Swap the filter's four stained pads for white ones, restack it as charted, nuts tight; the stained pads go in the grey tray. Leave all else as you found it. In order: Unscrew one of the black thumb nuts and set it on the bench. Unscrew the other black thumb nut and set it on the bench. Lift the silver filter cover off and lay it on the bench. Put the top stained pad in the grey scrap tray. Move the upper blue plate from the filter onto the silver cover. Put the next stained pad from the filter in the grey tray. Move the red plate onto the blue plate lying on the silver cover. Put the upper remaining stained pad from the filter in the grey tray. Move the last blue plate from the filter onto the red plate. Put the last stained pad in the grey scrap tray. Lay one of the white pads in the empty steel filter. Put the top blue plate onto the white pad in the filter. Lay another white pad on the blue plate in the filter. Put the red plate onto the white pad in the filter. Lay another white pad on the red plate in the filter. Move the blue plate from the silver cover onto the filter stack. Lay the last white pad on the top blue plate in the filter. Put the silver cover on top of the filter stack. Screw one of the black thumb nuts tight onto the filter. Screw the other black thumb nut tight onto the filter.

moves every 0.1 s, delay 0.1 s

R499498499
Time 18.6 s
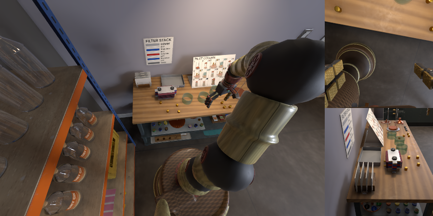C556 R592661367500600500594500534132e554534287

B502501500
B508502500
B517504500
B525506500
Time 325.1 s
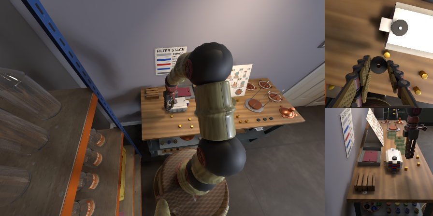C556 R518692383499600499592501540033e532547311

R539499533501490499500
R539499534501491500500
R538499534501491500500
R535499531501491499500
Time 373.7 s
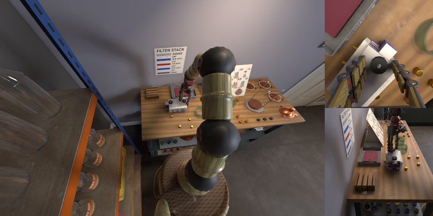C556 R548703404499600499575500434052e544559328

hold
R500489498
R499479496500500500518
R495469491
R490465484500500500540
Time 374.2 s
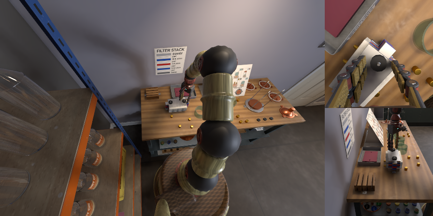C556 R547697402499600499575500434052e544555323

R486463479500500500540
R484464475500500500540
R485467475500500500540
R487470478499500500540
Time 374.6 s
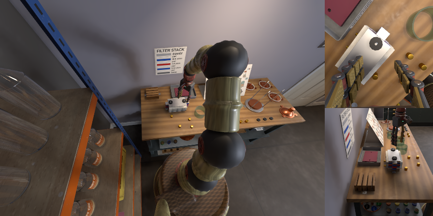C556 R542682394500600501575501434073e541545310

R489477483499500500540
R492484489499500500540
R497492494499500500538
R500496498
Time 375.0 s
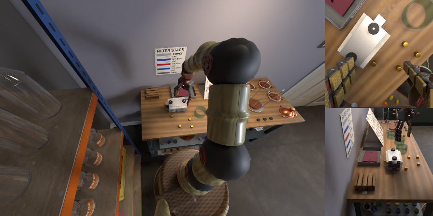C556 R538673388500600500575500434108e540541303

hold
R500499499
hold
R499500499500500500488
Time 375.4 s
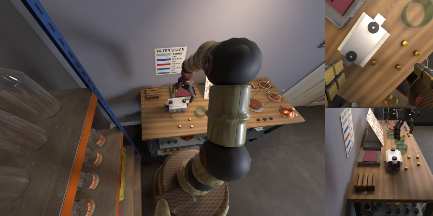C556 R538673388500600500575500434132e540541303

R494504502
R488509507500500500465
R481516512
R476521515500500500460
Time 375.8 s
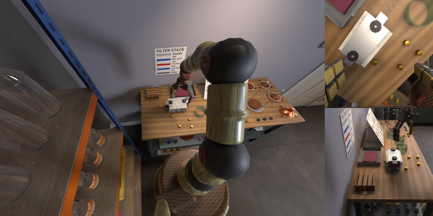C556 R534676391500600499575500434129e538544309

R472524517500500500460
R471526518501500501460
R475527515501500501460
R482526511501500500460
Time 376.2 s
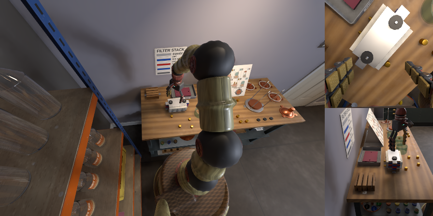C556 R522688398500600499575499434095e532552319

R491524505501499500460
R497521500
R501517498501500501500
R501513499
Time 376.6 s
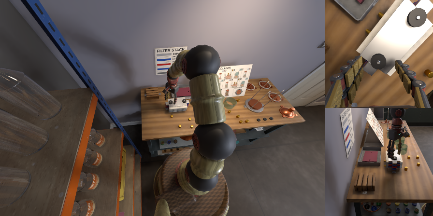C556 R518699400500600499575499434058e530557325

R501507499
hold
hold
R500498499500500500472
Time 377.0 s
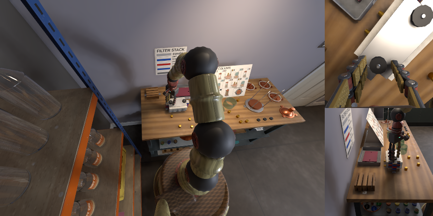C556 R519702400500600499575500434050e530558326

hold
hold
hold
hold
hold
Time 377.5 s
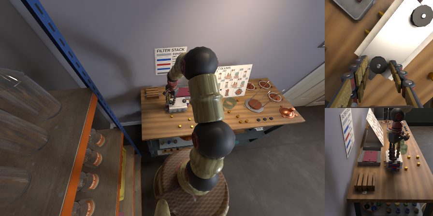C556 R518702400500600499575500434036e530558326

hold
hold
hold
hold
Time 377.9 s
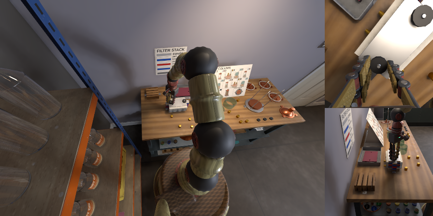C556 R518702400500600499575500434033e530558326

R501499499500504500500
R501499499500509500500
R501499499500511500500
R502499499500511500500
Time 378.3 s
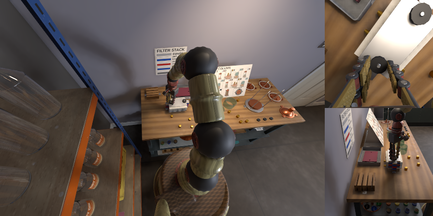C556 R518702400500600499570500429033e531558326

R502499500500509500500
R501499499500499500500
hold
hold
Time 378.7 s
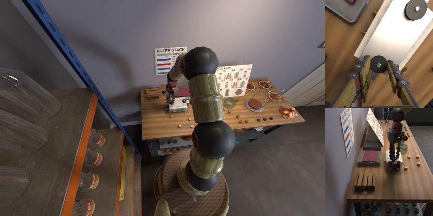C556 R518702400499600500567500425032e530558326

hold
hold
R501499499500505500500
R501499499500511500500
R501499499500511500500
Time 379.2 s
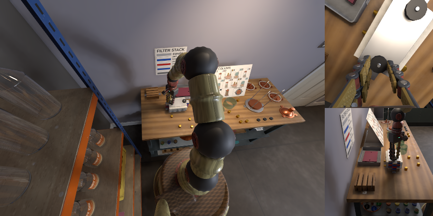C556 R518702400499600500563500422032e530558326

hold
hold
R502499499500503500520
hold
hold
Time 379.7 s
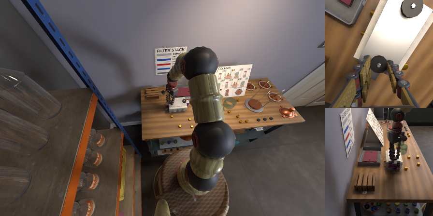C556 R518702400499600500560500420032e531558326

hold
hold
hold
hold
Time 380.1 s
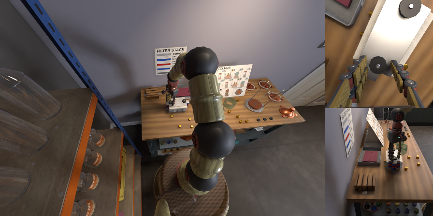C556 R518702400499600500559500419052e530558326

hold
R501488499
R503478497500500500520
R510469493
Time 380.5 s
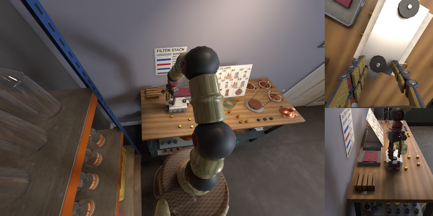C556 R519698399499600500559500419052e531556323

R518465488500500500540
R525463484500500500540
R529464481500500500540
R529468482499500500540
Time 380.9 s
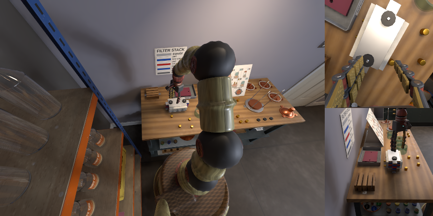C556 R528683394499600500559501419072e536546312

R526472485499500499540
R520478488499500499540
R513484491499500499540
R507492495499500500534
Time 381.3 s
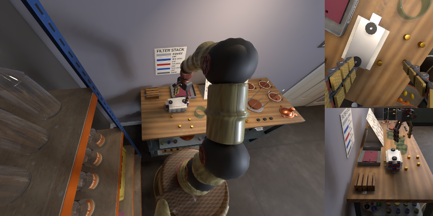C556 R537674389499600500559500419107e540541304

R502496498500500500500
hold
hold
R500499499
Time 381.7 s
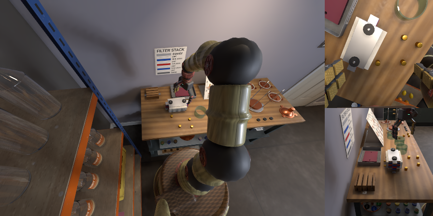C556 R538673388499600500559500419132e540541303

hold
R501499499
hold
hold
hold
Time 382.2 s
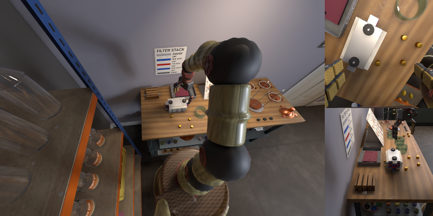C556 R538673388499600500559500419132e540541303

hold
hold
hold
hold
